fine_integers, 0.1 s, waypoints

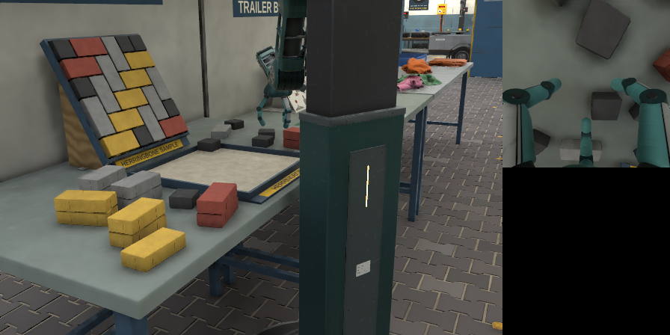R 476 -207 52, 0 1 -100, -44 90 1, 88, tips 0 -52 152, 45 26 152, -45 26 152. Base. Camera -945 791 414, 81 -50 -29, -53 -85 -2
47633,-20711,5199,7119,-30590,-109,8786,0,-5232,15216,4494,2594,15236,-4545,2624,15238,0,0,0

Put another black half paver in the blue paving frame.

47521,-20198,5371,7201,-30619,-10,8837,0,-5230,15218,4507,2644,15237,-4582,2603,15228,-19,0,3
